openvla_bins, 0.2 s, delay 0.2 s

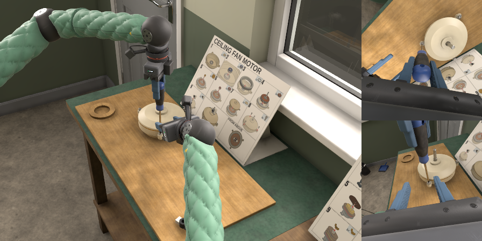R -41 7 1288, -43 -15 89, 88 -29 38, 52. L -69 -90 1316, 0 80 60, 34 -56 75, 32. Base. Camera 936, 0 -80 -60

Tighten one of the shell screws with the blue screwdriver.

128 128 128 128 128 128 120 128 127 127 127 81 93 53 128 128 128
